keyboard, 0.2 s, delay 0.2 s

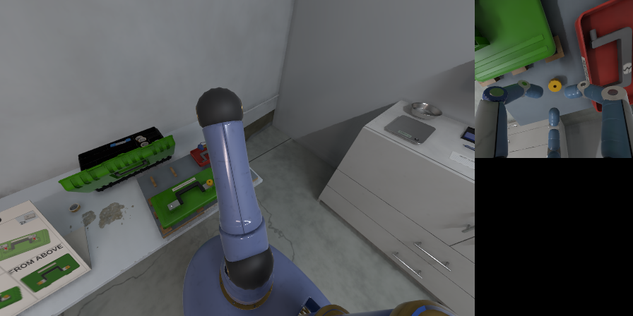R -71 647 586, 0 100 0, 24 0 97, 37, tips 0 -27 133, 23 13 132, -23 14 132. Base. Camera 724, 0 73 68, 100 0 0

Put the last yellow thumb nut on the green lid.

> f1 q1
